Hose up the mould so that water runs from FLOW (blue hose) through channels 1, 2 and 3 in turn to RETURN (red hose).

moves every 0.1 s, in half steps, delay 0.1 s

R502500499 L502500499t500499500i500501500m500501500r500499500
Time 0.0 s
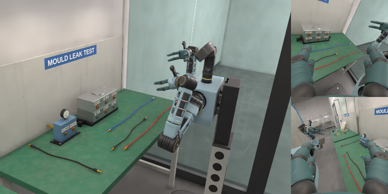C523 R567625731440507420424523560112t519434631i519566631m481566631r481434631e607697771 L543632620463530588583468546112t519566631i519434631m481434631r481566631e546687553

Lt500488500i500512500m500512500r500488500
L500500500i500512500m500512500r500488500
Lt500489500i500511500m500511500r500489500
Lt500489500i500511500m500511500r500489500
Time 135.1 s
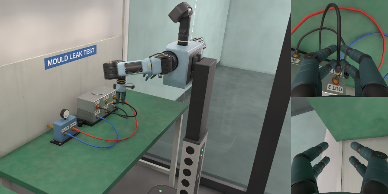C523 R522689810456577546433505426045t519469631i519531631m481530631r481469631e614612789 L475695685500600500487500401005t519508632i519488632m481487631r481508632e468618610

L496552577501546502500
L492552570501542502500
L484546561501534502500
L477534544501522502500
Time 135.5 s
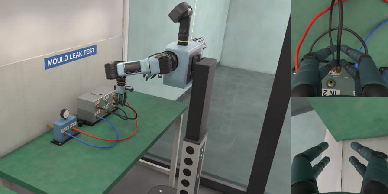C523 R522689810456577546433505426045t519469631i519531631m481530631r481469631e614612789 L475703697500600499465499406005t519508632i519488632m481487631r481508632e469623625

L475522528503512500500
Le503500518
L492504503
hold
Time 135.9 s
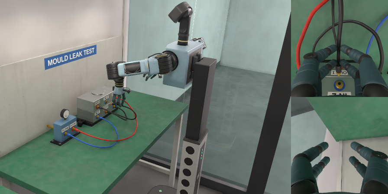C523 R522689810456577546433505426045t519469631i519531631m481530631r481469631e614612789 L471707703500600500456500410005t519508632i519488632m481487631r481508632e470626631

hold
hold
hold
hold
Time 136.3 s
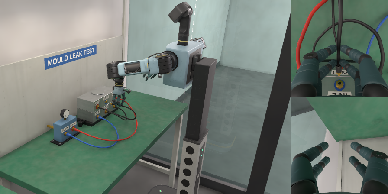C523 R522689810456577546433505426045t519469631i519531631m481530631r481469631e614612789 L471708703500600500456500410005t519508632i519488632m481487631r481508632e470625631

L499500496
hold
hold
hold
L498498497501500504500
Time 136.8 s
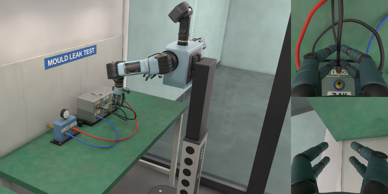C523 R522689810456577546433505426045t519469631i519531631m481530631r481469631e614612789 L471708703500600500456500410005t519508632i519488632m481487631r481508632e470625631

L496498498503502508500
L494500499504502509500
L494500499505502511500
L494500499507502513500
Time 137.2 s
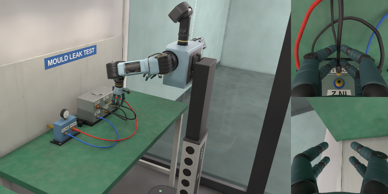C523 R522689810456577546433505426045t519469631i519531631m481530631r481469631e614612789 L470708703497600502455500411005t519508632i519488632m481487631r481508632e470625631

L493500497507502513500
L493500497507504513500
L492500499507502513500
L490500500505502511500
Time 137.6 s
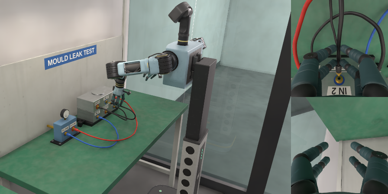C523 R522689810456577546433505426045t519469631i519531631m481530631r481469631e614612789 L468708704490599505454500411005t519508632i519488632m481487631r481508632e470624630

L488500501
L488500504
L486500505
L485500506501500502500
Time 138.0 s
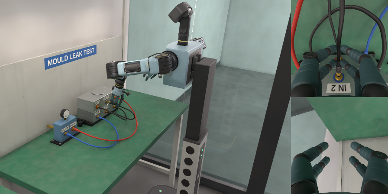C523 R522689810456577546433505426045t519469631i519531631m481530631r481469631e614612789 L466708704486599507453499412005t519508632i519488632m481487631r481508632e470624629

L482498506
L480498507
L477498506
L476500508
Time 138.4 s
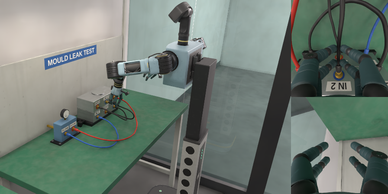C523 R522689809456577546433505426045t519469631i519531631m481530631r481469631e614612789 L464708705486599507453499412005t519508632i519488632m481487631r481508632e470624630

L471500508
L470500509
L467498512
hold
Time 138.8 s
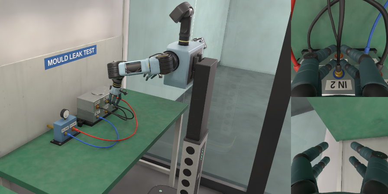C523 R522689809455577546433505426045t519469631i519531631m481530631r481469631e614612789 L462708706486599507453499412005t519508632i519488632m481487631r481508632e470625632

hold
L476500508
hold
hold
L488498501
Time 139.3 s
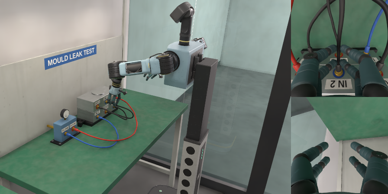C523 R523689809455577546433505426045t519469631i519531631m481530631r481469631e614612789 L461708707487599507453499412005t519508632i519488632m481487631r481508632e471625633

L502500496
L508500494
L510498493
L508498494
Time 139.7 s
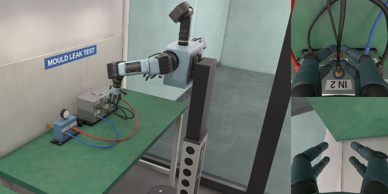C523 R522689810456577546433505426045t519469631i519531631m481530631r481469631e614612789 L462708706486599507453500412005t519508632i519488632m481487631r481508632e470625632

hold
hold
Lt500468478i500545465m500541469r500459464
Lt500469480i500544468m500540472r500460467
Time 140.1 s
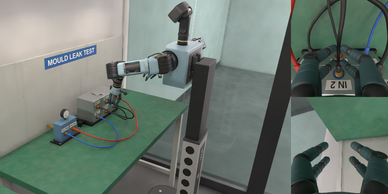C523 R521689810456577546433505426045t519469631i519531631m481530631r481469631e614612789 L462708706486599507453499412005t519508632i519488632m481487631r481508632e470625631

Lt500467476i500546462m500543466r500457461
Lt500471480i500543467m500539471r500461467
L500498497t500489492i500523486m500520488r500481486
L499498498t500513499i500494498m500493499r500511498
Lt500521500i500482500m500483501r500522499
L504488495t500523501i500478501m500479502r500524500
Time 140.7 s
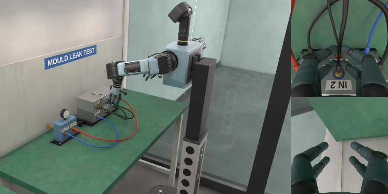C523 R522689810456577546433505426045t519469631i519531631m481530631r481469631e614612789 L462708706486599507453499412006t519511630i519489630m481487630r481509631e470625631

L510474493t500513500i500484500m500485501r500517500e495482496
L515462489507500503500t500503500i500494500m500494500r500506500
L518458487517498507500m500499500
L509464471524494512500
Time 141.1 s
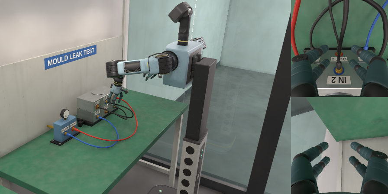C523 R522689810456577546433505426045t519469631i519531631m481530631r481469631e614612789 L464704706485598509453501412045t519531631i519469631m481469631r481531631e469623630

L493474446526490518500
L476482416521488522500
L462484392514488522500
L453482376508488521500e515482381
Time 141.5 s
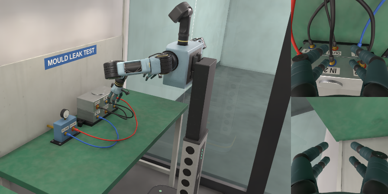C523 R522689810456577546433505426045t519469631i519531631m481530631r481469631e614612789 L462700697474594520457508410044t519530631i519470631m481469631r481530631e468620617

L448482370504488522500e523478382
L447482368504488522500e533478382
L448484367501488522500e543482385
L447484368501486522500e551482389
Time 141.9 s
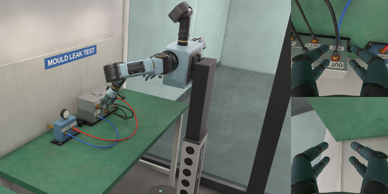C523 R522689810456577546433505426045t519469631i519531631m481530631r481469631e614612789 L453697676461589521463506407044t519530631i519470631m481469631r481530631e472617597

L447482368501486522500
L447482368500486520500
L447482368498486518500
L446482367496486518500
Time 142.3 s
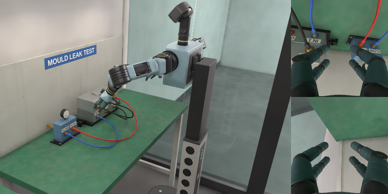C523 R522689809456577546433505426045t519469631i519531631m481530631r481469631e614612789 L445694657451585519468503405044t519530631i519470631m481469631r481530631e481614578

L444482368496484518500
L448482373495484516500
L452484382495486514500
L460486400494488512500
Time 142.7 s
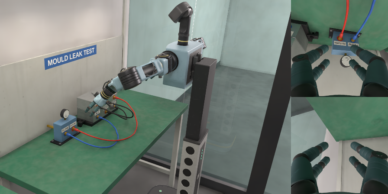C523 R522689809456577546433505426045t519469631i519531631m481530631r481469631e614612789 L435691636441580513476499403044t519530631i519470631m481469631r481530631e494613565

L469488423496490508500
L480492452497492507500
L490494473498496504500
hold
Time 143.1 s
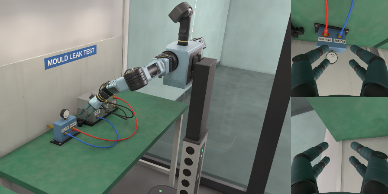C523 R522689809456577546433505426045t519469631i519531631m481530631r481469631e614612789 L429689621437577508482495402044t519530631i519470631m481469631r481530631e501611560

hold
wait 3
L503500500
L502500503
hold
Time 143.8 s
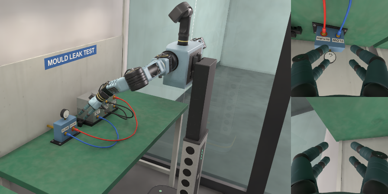C523 R521689809456577546433505426045t519469631i519531631m481530631r481469631e614612789 L429689621436577507483494402044t519530631i519470631m481469631r481530631e502611560

hold
hold
hold
hold
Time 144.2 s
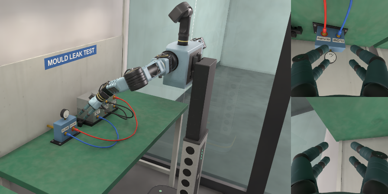C523 R521689809456577546433505426045t519469631i519531631m481530631r481469631e614612789 L429689621436577507483494402044t519530631i519470631m481469631r481530631e501611560

hold
hold
hold
hold
